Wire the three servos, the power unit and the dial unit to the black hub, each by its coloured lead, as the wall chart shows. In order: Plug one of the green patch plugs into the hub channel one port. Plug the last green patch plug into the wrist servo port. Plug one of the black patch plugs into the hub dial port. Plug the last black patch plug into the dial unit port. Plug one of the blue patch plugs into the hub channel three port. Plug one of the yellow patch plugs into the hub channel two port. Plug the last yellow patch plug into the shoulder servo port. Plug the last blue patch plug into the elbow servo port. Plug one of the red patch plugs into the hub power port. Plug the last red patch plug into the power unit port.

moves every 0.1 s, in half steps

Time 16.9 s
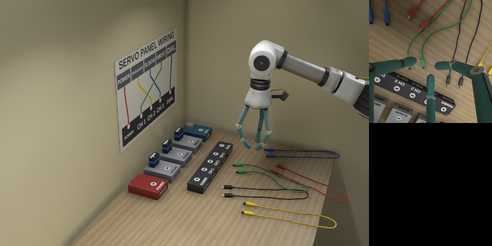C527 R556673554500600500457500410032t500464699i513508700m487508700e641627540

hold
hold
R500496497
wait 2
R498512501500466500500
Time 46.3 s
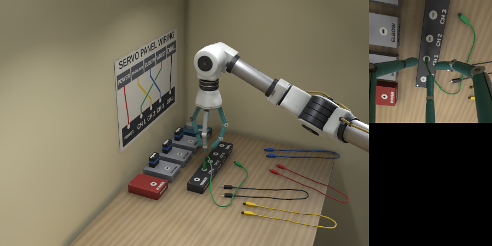C527 R520673554502600498573497431030t500467700i514508699m486507699e597633527

R605466549502414506500e603474553
R626492561502396506500
R633510564500390507500
R622534559502396506500
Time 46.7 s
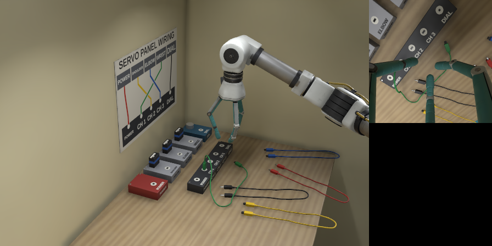C527 R539672565499600500598501480030t500467700i514508699m486507699e616630536

R607556551501410504500
R574576533501438504500
R542590517500466503500
R518598504500486500500
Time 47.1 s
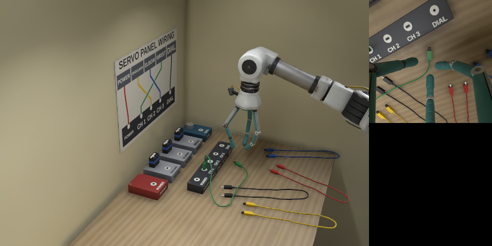C527 R550684570497600500599503514030t500467700i514508699m486507699e633634540

R506594498
R503566498
hold
R500510497
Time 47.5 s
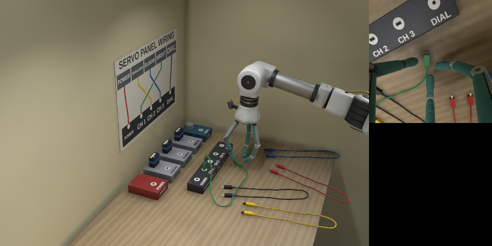C527 R551695570498600500599502515030t500467700i514508699m486507699e636637540

hold
hold
hold
hold
R501496494500530500500
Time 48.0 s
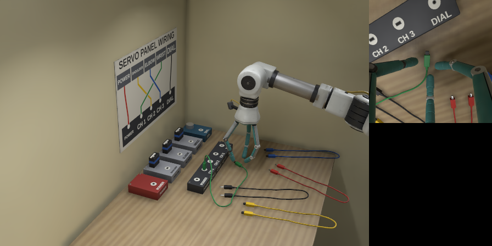C527 R550695570498600499599502515030t500467700i514508699m486507699e636637540

R498496494500560500500
R499496491500586500500
R496496491501596502500
R497496490501598502500
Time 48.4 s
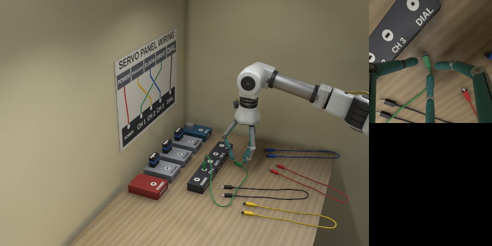C527 R550695570498600500597502477030t500467700i514508699m486507699e636637540

R499496491500600500500
R499496491500598500500
R499498491500594500500
R499498491500568500500
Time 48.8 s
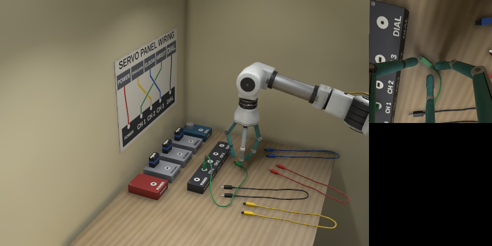C527 R549695569498600502575503434030t500467700i514508699m486507699e635638540

hold
hold
R500496497500504500500
hold
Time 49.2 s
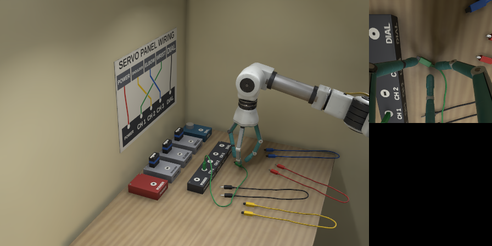C527 R549695568498600502558503419030t500467700i514508699m486507699e635638540

hold
R502508499500498500500
R503518500500494500500
R503526500
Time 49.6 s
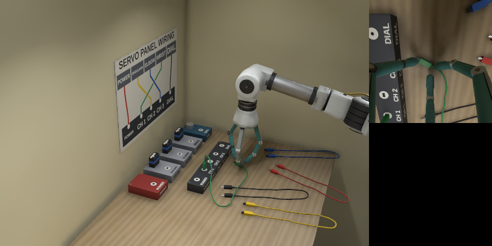C527 R549697568498600502559502419030t500467700i514508699m486507699e635638540

R503524500500494500500
R502518499
R500514497
hold
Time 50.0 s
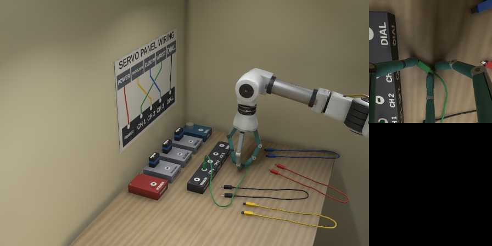C527 R549701569498600502561502421031t500466700i514508699m486507699e635639540

Rt500500499
hold
Ri499499501
Rt500501500m501501501
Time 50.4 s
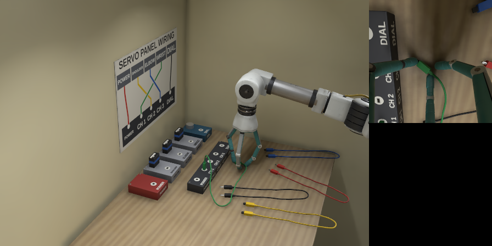C527 R549701569498600502561502421031t500466699i514508699m486507699e635639540

Rt500501501
Ri498499501
hold
Rt500501501i498500500m500500499
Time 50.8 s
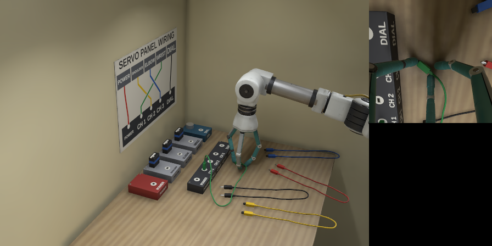C527 R549701569499600502561502421030t500467700i513507700m487508700e635639540

Ri498500499
Rt500501500
Rt500500498i496498498m503498500
Ri488493499m507495501
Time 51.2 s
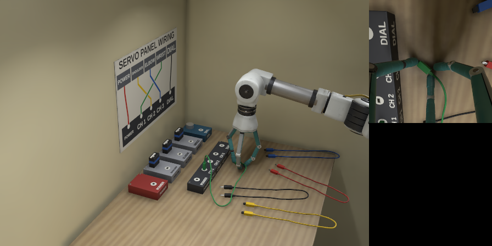C527 R549701569498600502561502421026t500467699i510506699m489507699e635639539

Rt500499498i490493500
Rt500499499i496497500m510494500
R503500500t500500501i502501500m511493499
Ri502502500m512493498
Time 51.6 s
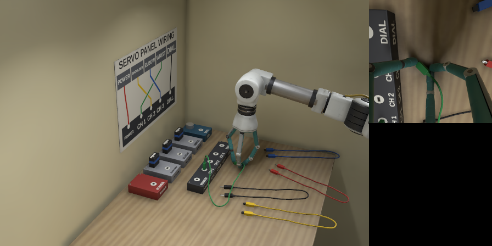C527 R549701568498600501561502421017t500466699i507502700m496502700e635639539

hold
Rt500501501m505498497
Rt500502501m500502497
Rm497504499
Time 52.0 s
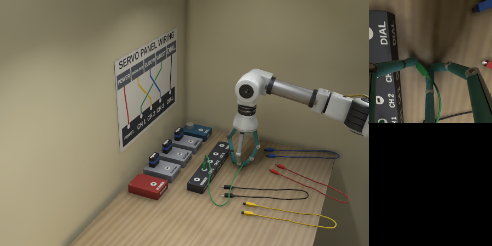C527 R549701569498600502561502421016t500467700i507503700m497500698e635639539

Rt500502500i497500500m497504501
Rt500501499i496500500
Rt500500498i495499499
Rt500499498
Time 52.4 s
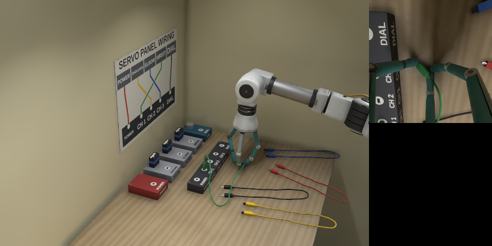C527 R549701569498600502561502421017t500468699i505503700m494503700e635639540

Rt500498499i496499499m500501500
Rt500499501
Ri497499499
R499500496501504502500i498499499m500502500
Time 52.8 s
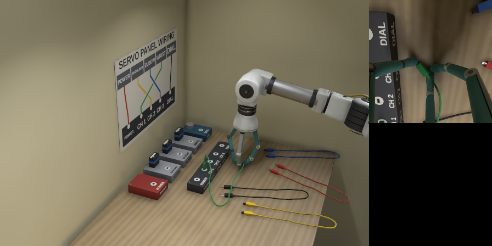C527 R549701569498600502561502421018t500466699i505503699m494503699e635639540

R495498494503518500500i499500499
R491498491504532502500m500503500
R492494489513534508500i500500501
R495490489525530514500m500502501
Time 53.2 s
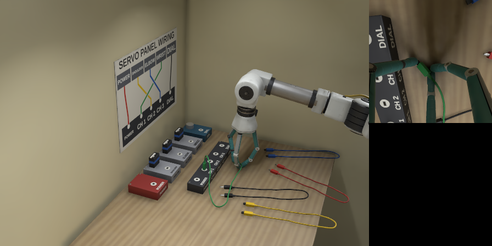C527 R548701568497600506548507413019t500466699i506503700m494505699e635640540

R502488489536518518500m500500501
R503490488540510521500m500498500
R505492486541504522500
R506496488543500521500i500500499
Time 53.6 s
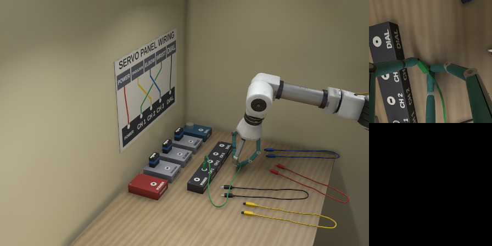C527 R547699568489596525541528413019t500466699i506503700m494504700e645637540

R508498487543500521500
R507500485543500521500
R507500485543500521500m501499500
R505502486543498521500
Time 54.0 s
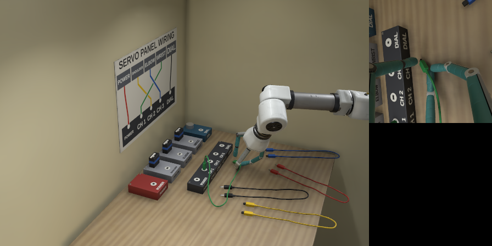C527 R548699568477583550536555424019t500466699i506503699m494504700e653634540

R505504486543498521500
R506504488543500521500
R505504489543500521500
R503502490541500519500
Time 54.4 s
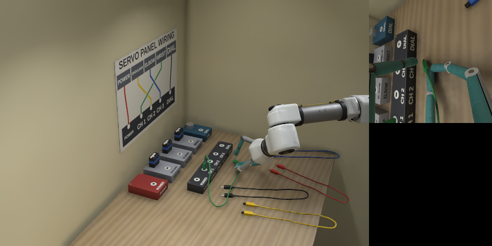C527 R548699568469569566529573438019t500466699i506503699m494503700e656633540

R503502490529500513500
hold
R502498496505500504500
hold
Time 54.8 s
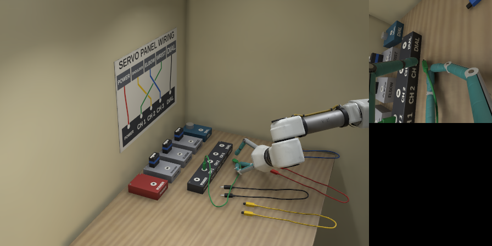C527 R548699567465558574525582448019t500466699i506503699m494503700e656634540

hold
R502496499499500498500
R498494501486502495500
R498492504473504487500
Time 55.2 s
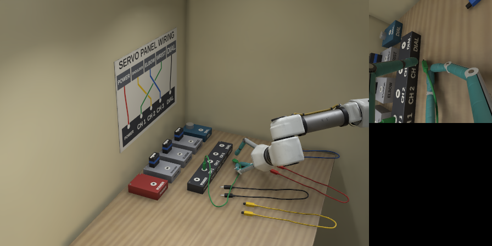C527 R548699568466559573525581447019t500466699i506503699m494503700e656634540

R495492506461506484500
R494492505456506480500
R492492506454506481500
R492492506454506481500
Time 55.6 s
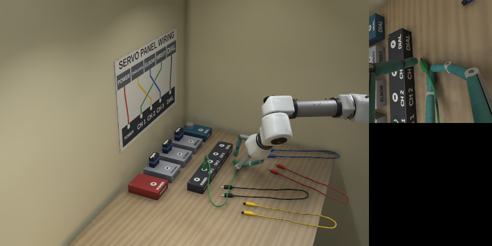C527 R547700568476579556531561427019t500466699i506503699m494503700e654635540

R493494508454504481500
R493494508453504483500e454510501
R493496508454506481500
R495496506455506483500
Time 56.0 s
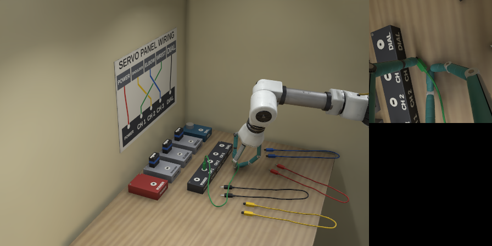C527 R547700568486593534533537413018t500466699i506503699m494503700e647636540

R495496504468504486500
Rm500501499
Rm500503499
hold
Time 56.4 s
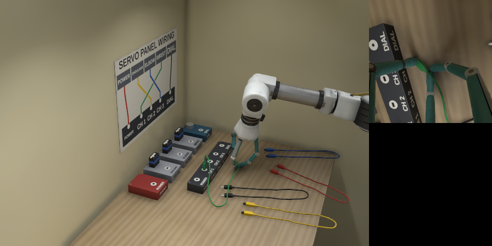C527 R547701568491597524534525409019t500466699i506502699m494504699e642638540

Ri498502501m500501500
Ri498503501m500499501
Ri498503501
hold
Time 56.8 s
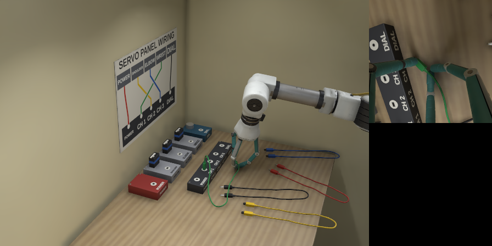C527 R547700568491597524534525409019t500466699i505503700m494504700e642638540

Ri499503500m502498500
hold
Ri504505499m494503500
Ri504504499m495503499
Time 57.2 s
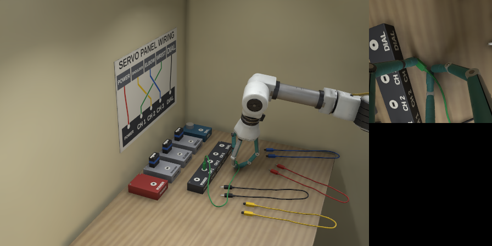C527 R547701568491597524534525409021t500466699i506506699m492504699e642638540

Ri505503499m496504499
Ri508502500m495505499
Ri511503502m493506501
Ri512503503m492506502
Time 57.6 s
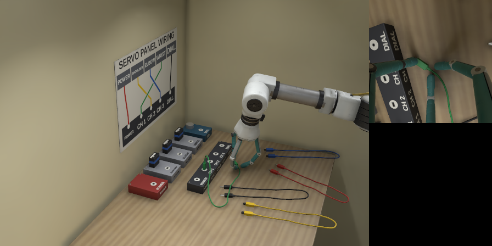C527 R546700568491597524534526409031t500466699i514508699m487509698e642638540

hold
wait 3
R502494499499500498500i492500500m505495501
R501486502496502498500i488500501m508493502
R498482507486504495500i486501501m507493502
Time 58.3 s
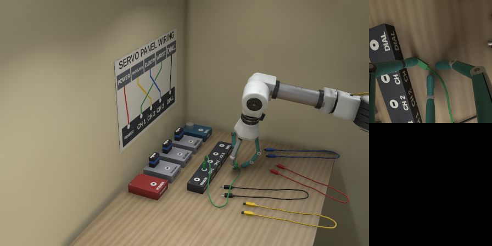C527 R547700568492597523534525409028t500466699i511508700m488506700e641638540

R493478510477506492500i496499500m503498500
R488480511469506491500i505499499m498502499
R488482511467506489500i508499499m496504498
R492488506474504492500
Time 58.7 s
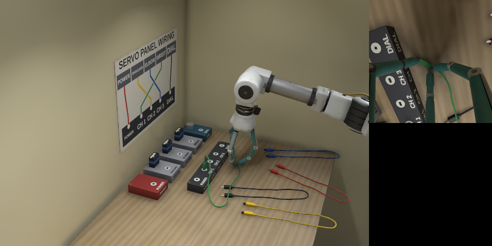C527 R545697569497600509531509406026t500466699i511507700m489506700e634639540

hold
Rm499501500
hold
hold
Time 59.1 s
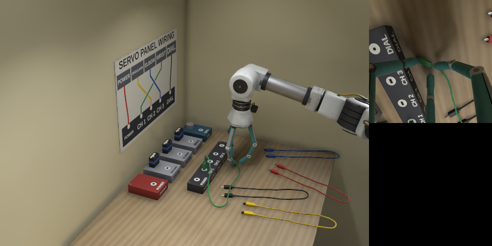C527 R545697569499600502531502405029t500466699i513507700m487507699e630639539

hold
R503508498502496499500
R504518499502494499500
R506524501500494500500
R504520499
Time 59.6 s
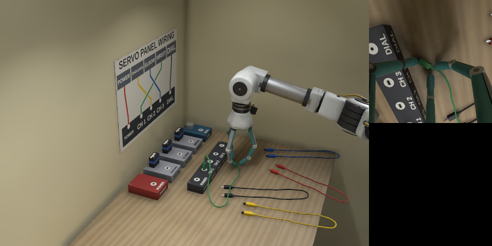C527 R545699570500600503533503406030t500466699i513508700m487508699e630639539

R503512498
hold
Rt500502500
Rt500503500
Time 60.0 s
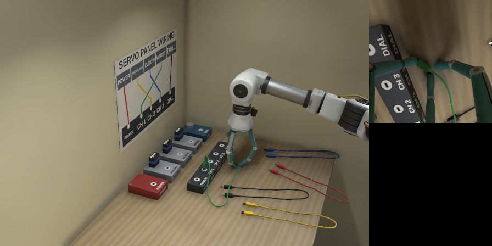C527 R545701570499600502534503406030t500465699i513507700m487508699e631640539

Rt500504500i501501499
Rt500504500
Ri502502500
Rt500501501i500500501m499501501
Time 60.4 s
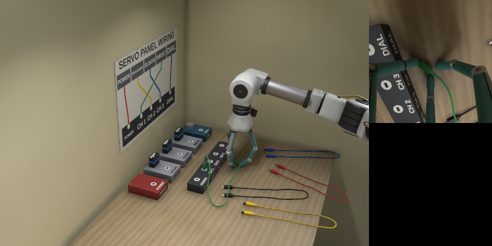C527 R545701570499600502534503406028t500469699i514508699m488507699e631640539

Rt500494500m498501501
Rt500490500i499499501m497502502
Rt500487499m497502501
Rt500497499i499498500m497502501
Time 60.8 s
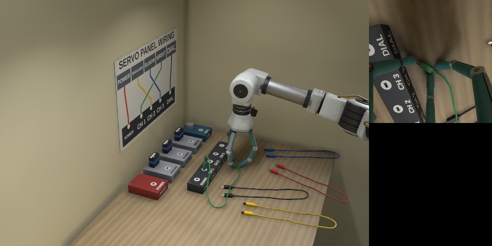C527 R545701570499600502534502406035t500459700i513508700m487507700e631640539

Rt500504500
Rt500507501
Rm497502501
hold
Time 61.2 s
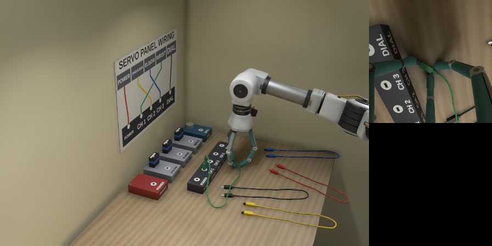C527 R545701570499600502534502406031t500464700i513507700m486508700e631640539

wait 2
R502494499
R500488497
R502486493i501501500m501500500
R505486486t500500499
R505494486
